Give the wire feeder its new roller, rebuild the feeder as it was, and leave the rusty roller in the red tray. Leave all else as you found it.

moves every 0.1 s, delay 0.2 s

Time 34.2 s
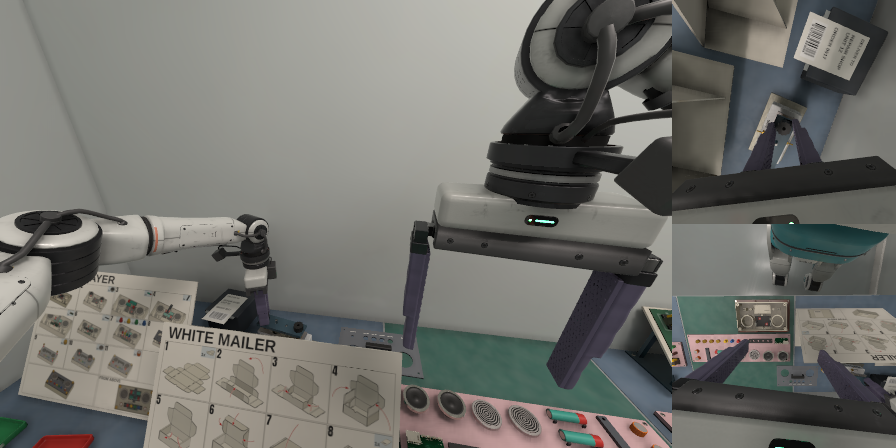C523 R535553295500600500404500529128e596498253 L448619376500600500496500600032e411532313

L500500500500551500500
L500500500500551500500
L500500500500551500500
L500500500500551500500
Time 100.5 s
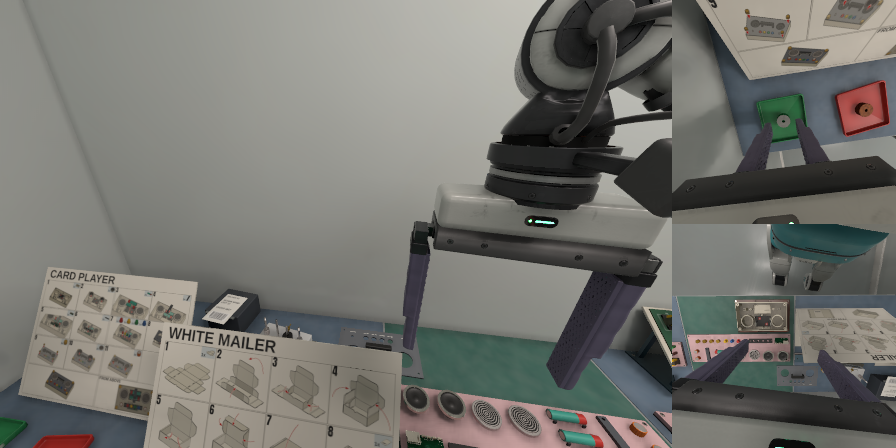C523 R535553295500600500404500530128e596498253 L319632315500600500599500485044e363554255

hold
hold
L500505502
L500511503
L500517502
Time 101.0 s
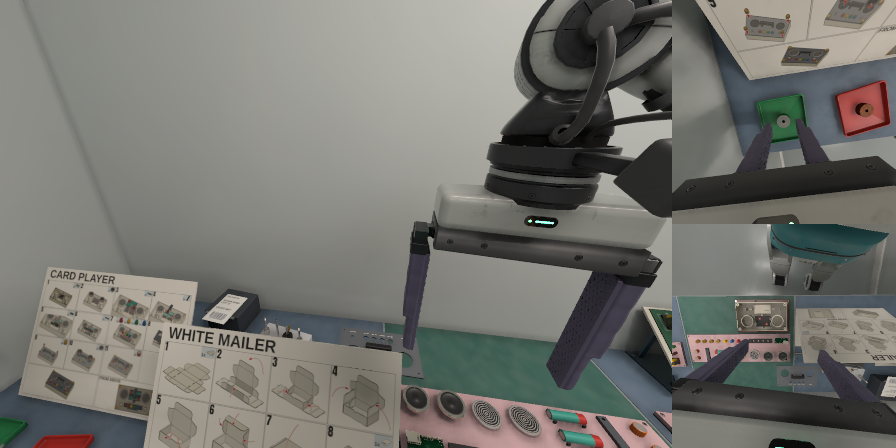C523 R535553295500600500404500530128e596498253 L319633315500600500599500485044e363554255

L500521501
L500518500
L500512501500500500460e501493509
L500507500500500500460e501490506
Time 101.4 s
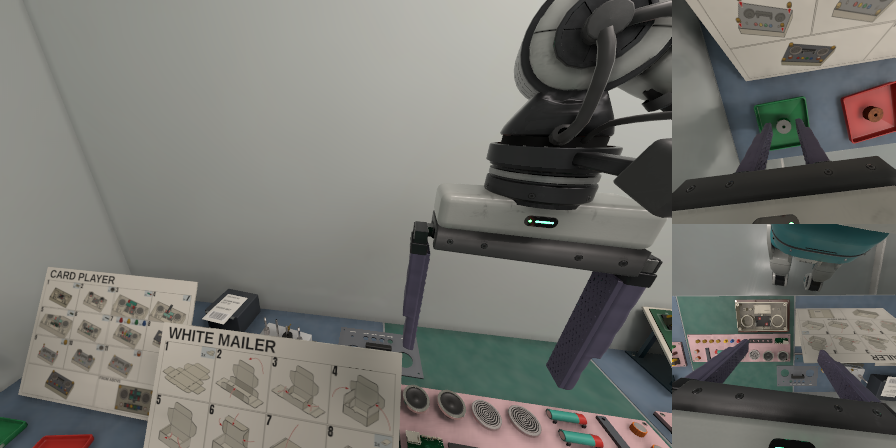C523 R535553295500600500404500530128e596498253 L320640316500600500599500485044e364553258

L499502500500500500460
L500500500500500500469
hold
hold
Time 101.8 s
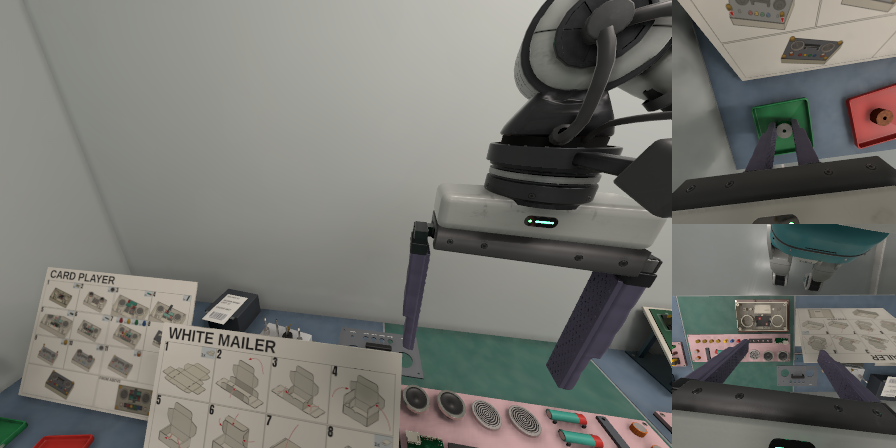C523 R535553295500600500404500529128e596498253 L319643316500600500599500485028e364551261

hold
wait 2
L500490500
L502479501
L509470504
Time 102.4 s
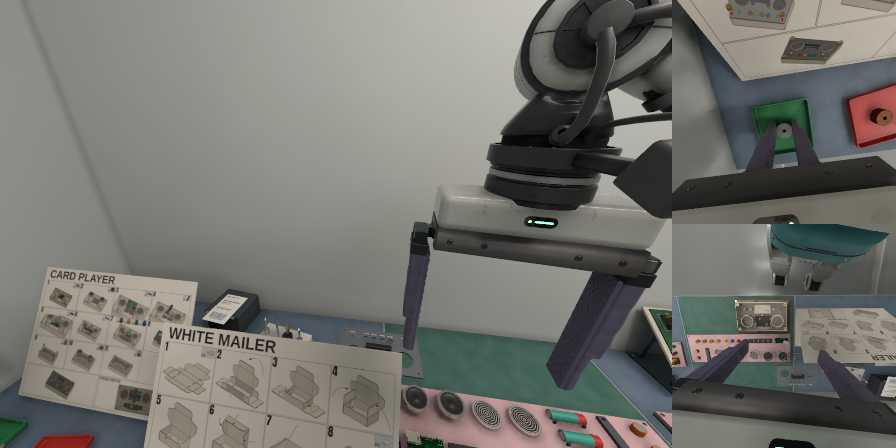C523 R535553295500600500404500530128e596498253 L320643316500600500599500485028e364551259

L518463509
L527463514
L535467518
L540471520
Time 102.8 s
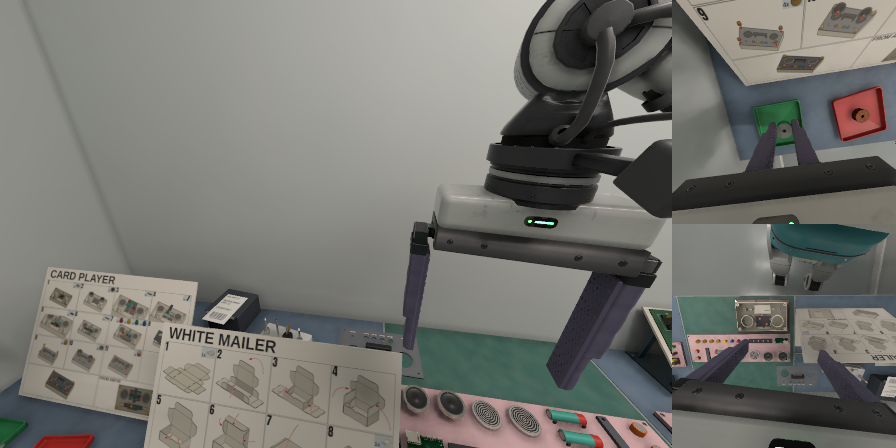C523 R535553295500600500404500530128e596498253 L325628319500600500599500485028e363551254

L541474521
L542476521
L543476521
L542476521
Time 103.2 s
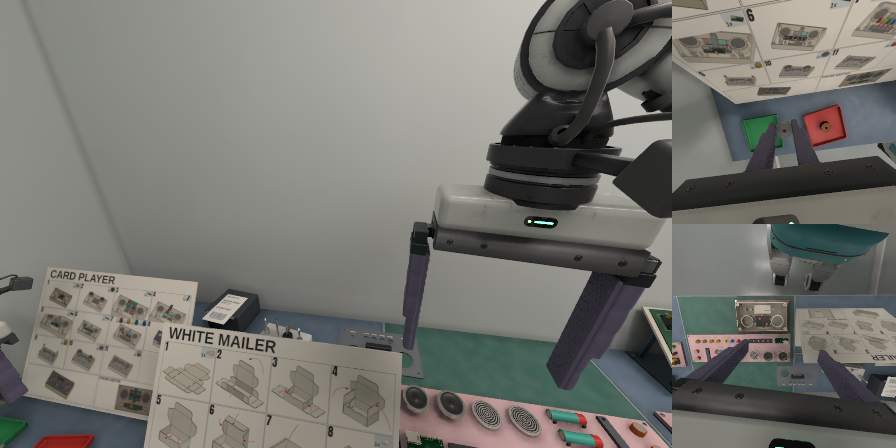C523 R535553295500600500404500530128e596498253 L342616328499600500599501485028e363549256

L542476521
L543476520
L544476518
L545476516
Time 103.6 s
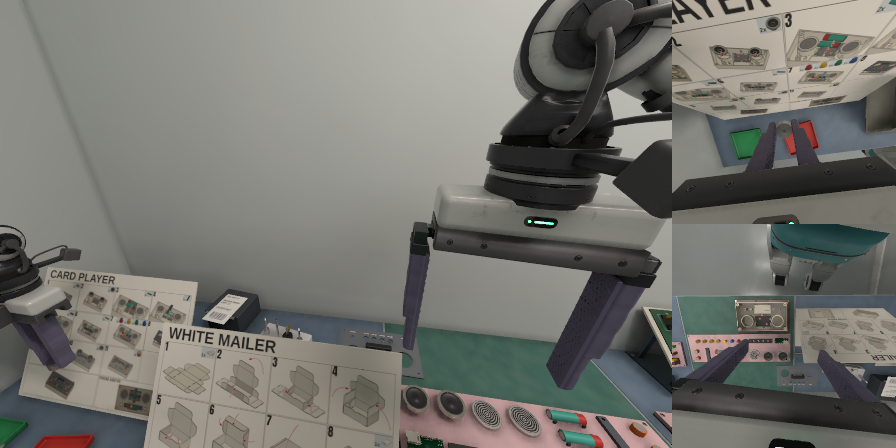C523 R535553295500600500404500530128e596498253 L361605337500600500599500485028e364545263

L545477513
L546478509
L548479506
L549479503
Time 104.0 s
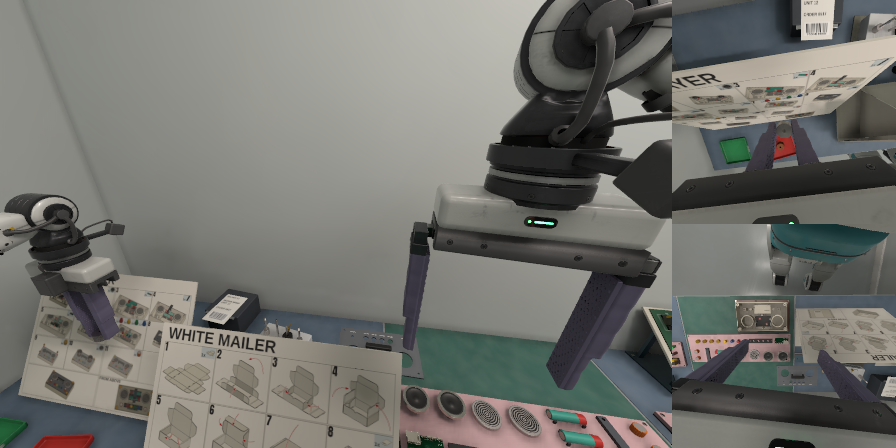C523 R535553295500600500404500530128e596498253 L381595343500600500599500485028e367541272

L548479501500498499500e510485516
L549480501500488499500e511482517
L549480502500477500500
L549486505500471500500
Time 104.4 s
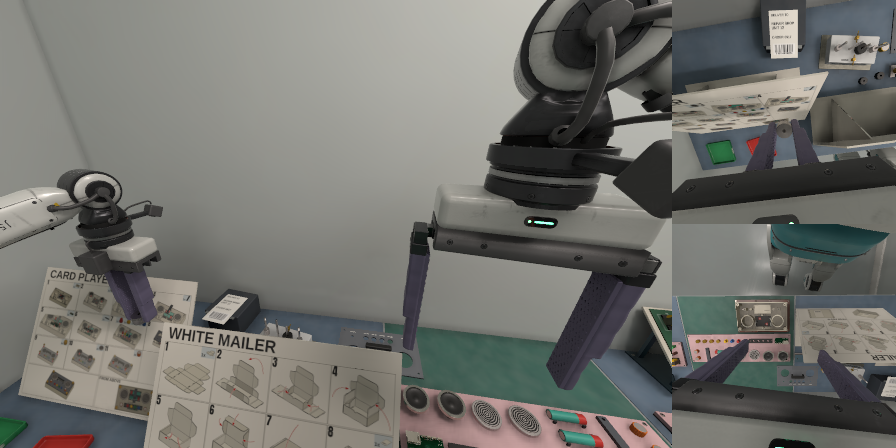C523 R535553295500600500404500530128e596498253 L403585345500600500599500489028e372535280

L550492510500469499500
L548502517500469499500
L544511523500469500500e529486528
L540518528500469500500
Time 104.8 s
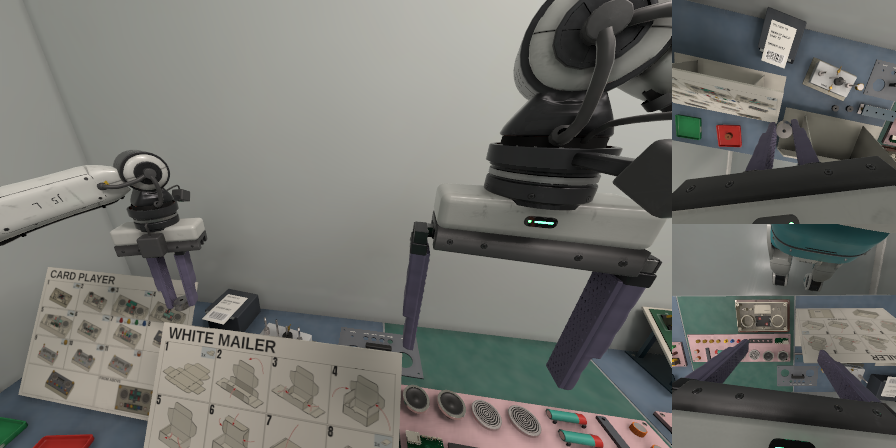C523 R535553295500600500404500530128e596498253 L425580348500600500595500532028e381528292

L536520531501469499500
L535523531501469499500
L534524531501470500500
L531525529501471500500
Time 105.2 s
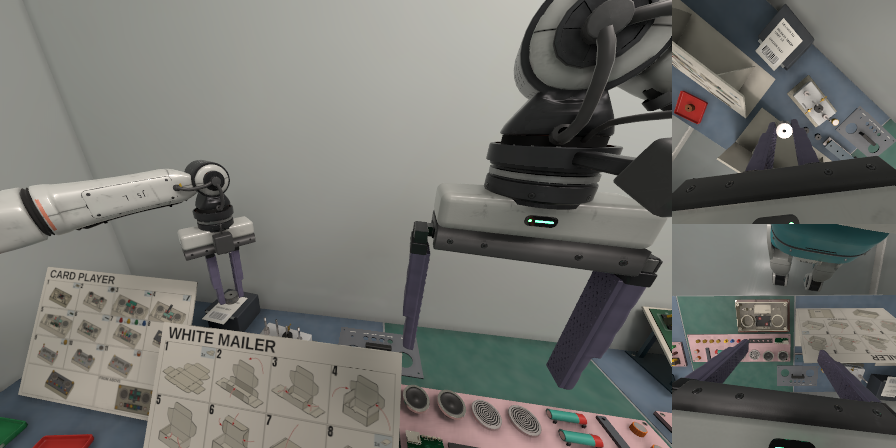C523 R535553295500600500404500530128e596498253 L442588360500600499570501572028e397525304

L526526525501474500500
L516522516501483500500
L507517508501492500500
L501509503501497500500
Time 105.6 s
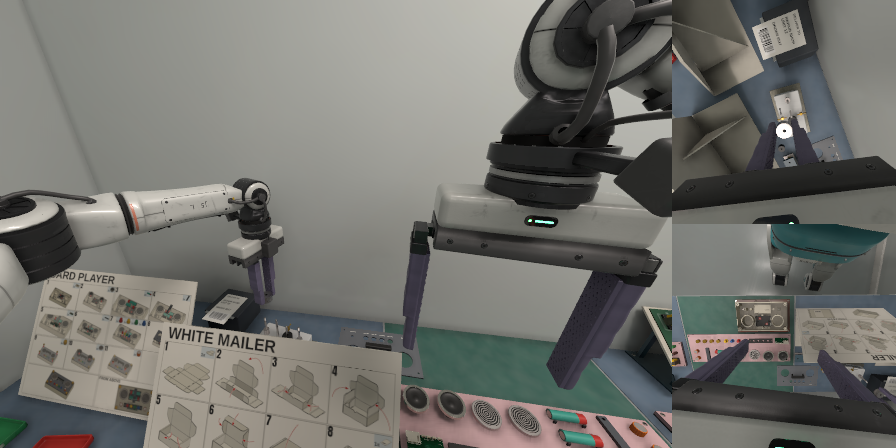C523 R535553295500600500404500530128e596498253 L455599372500600499536501593028e411528313

hold
L499500500
hold
L500500500
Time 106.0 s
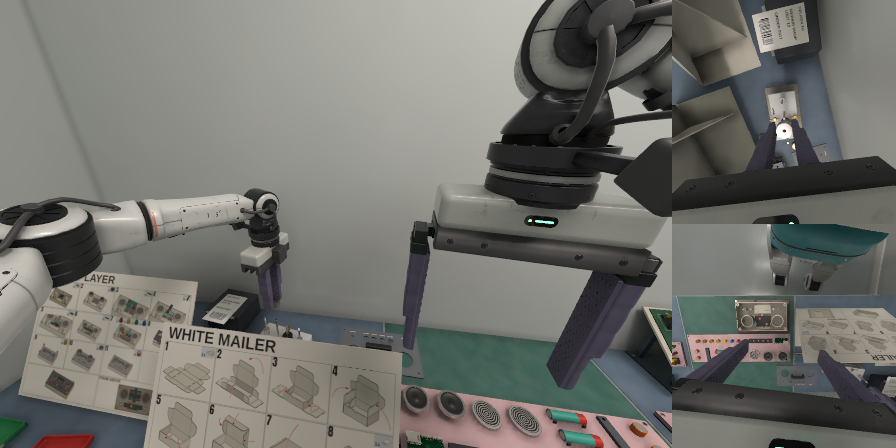C523 R535553295500600500404500530128e596498253 L456603373500600500532500595028e411529313

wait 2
L500510500
L499520500
L499526500
L500526500
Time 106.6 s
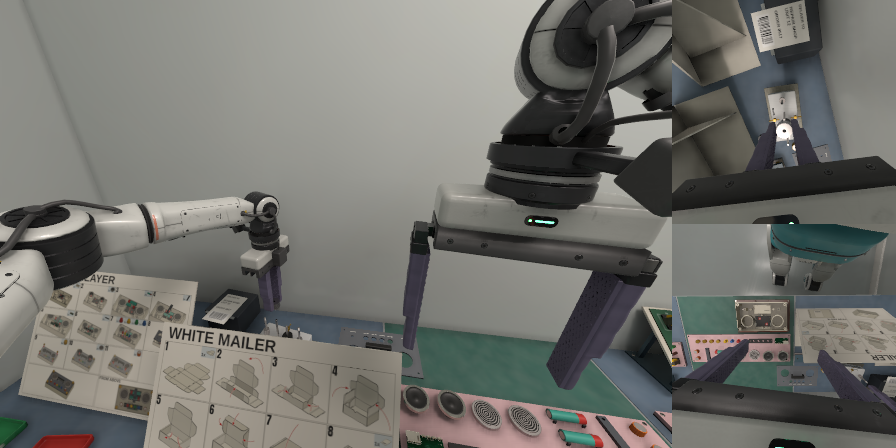C523 R535553295500600500404500530128e596498253 L456607373500600500532500595028e411531313

L500521500
L500513500
L500506500
hold
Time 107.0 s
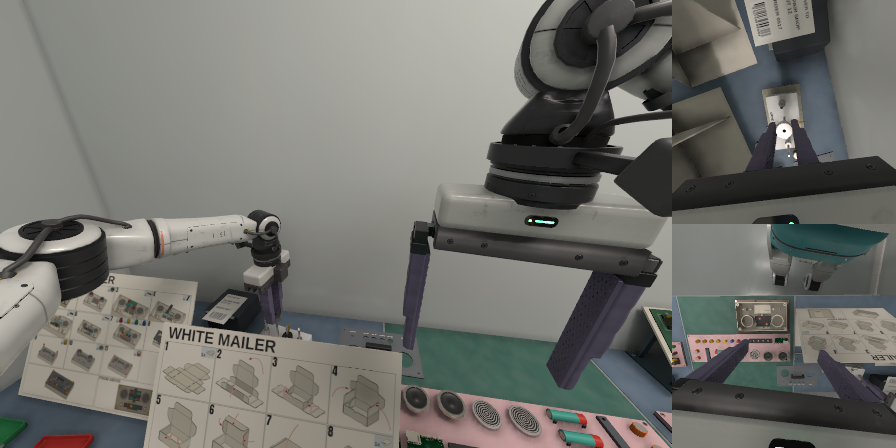C523 R535553295500600500404500530128e596498253 L456617373500600500532500595028e412535314

hold
hold
L500507500
L500514500
L500519500
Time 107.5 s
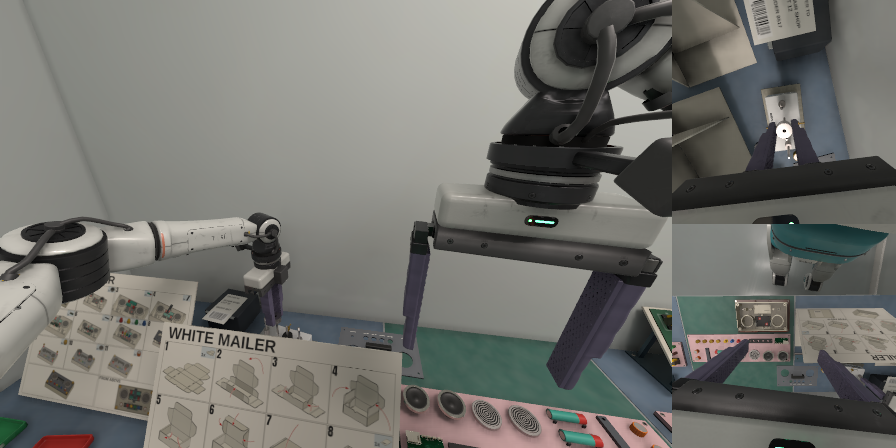C523 R535553295500600500404500530128e596498253 L456618373500600500532500595028e412536314

L500520500
L500517500
L500513500
L500510500
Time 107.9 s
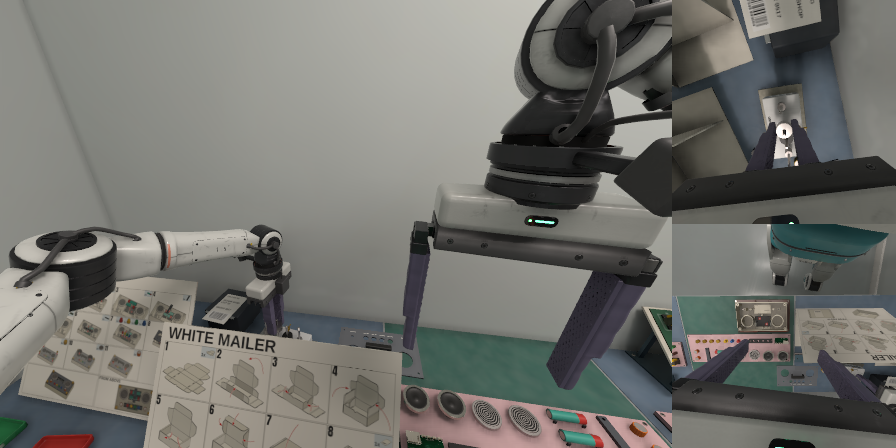C523 R535553295500600500404500530128e596498253 L456627373500600500532500595028e413540315

L500509500
L500508500
L500508500500500500510
hold
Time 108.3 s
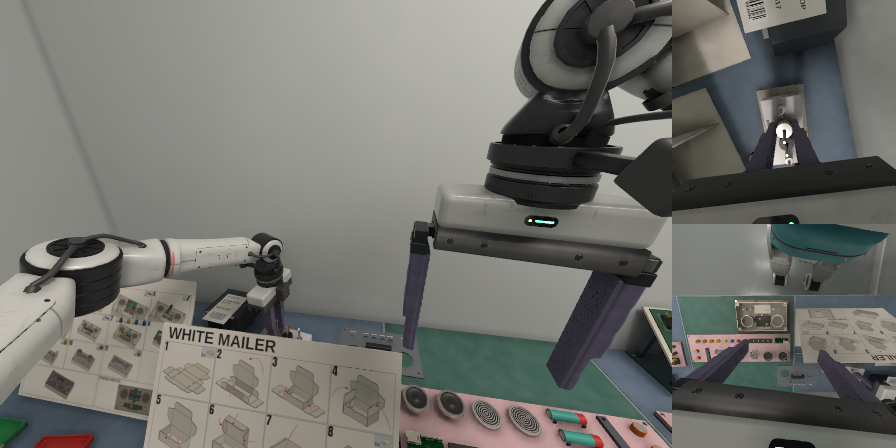C523 R535553295500600500404500530128e596498253 L456631373500600500532500595028e413542315

hold
hold
hold
hold
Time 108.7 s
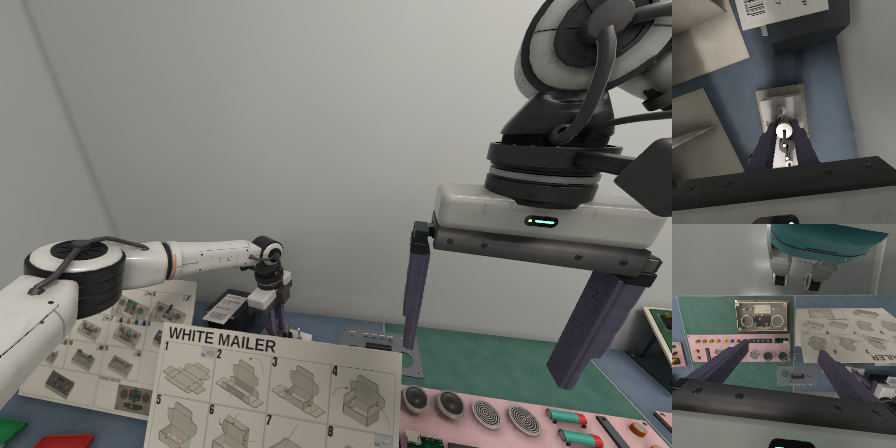C523 R535553295500600500404500530128e596498253 L456632373500600500532500595038e414543315

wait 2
L500490500
L500479500
L500469500
L501465499500500500522
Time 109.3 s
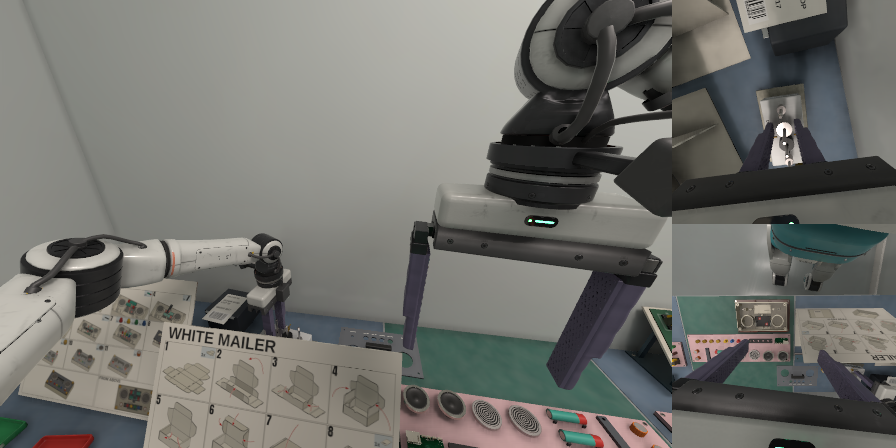C523 R535553295500600500404500530128e596498253 L456627373500600500532500595038e413541315

L503470499500499500500
L507479496
L519487490500498500500
L531492483500498500500
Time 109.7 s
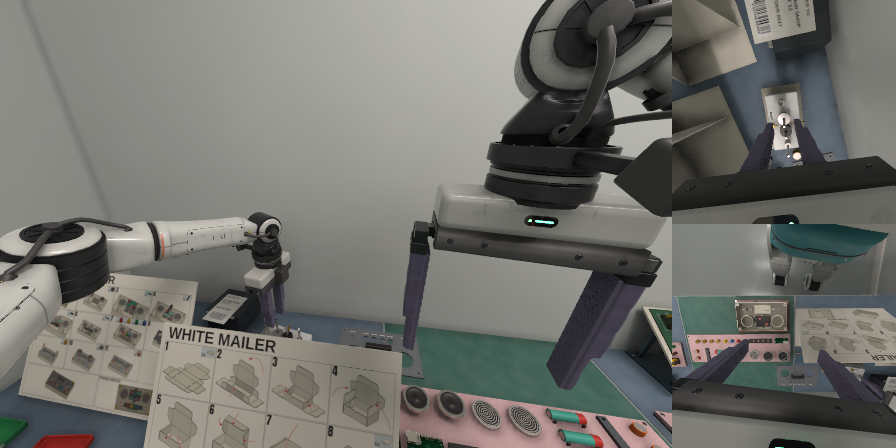C523 R535553295500600500404500530128e596498253 L458615372500600500531500595038e412535314

L540496478500497500500
L545498476500497500500e519493505
L547499475499497500500e523493505
L546501475499496500500
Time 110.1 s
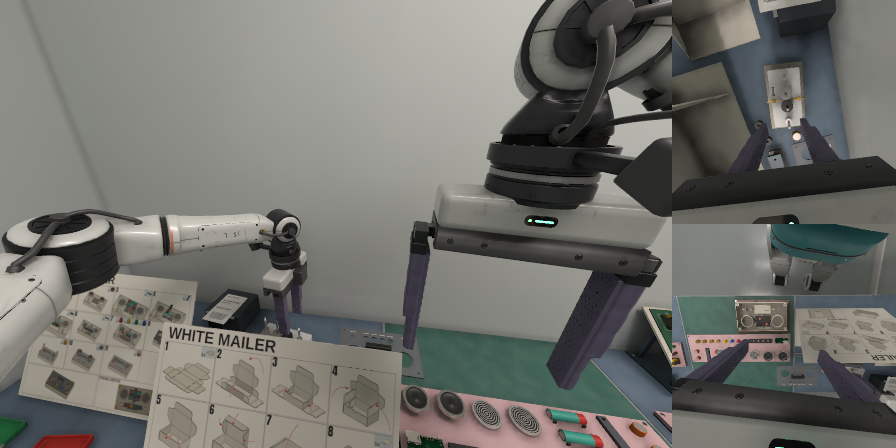C523 R535553295500600500404500530128e596498253 L474612363500600501527499596060e417532316

L546503475500496500500
L546506475500497500500
L545512476500497499500
L542518477500497499500
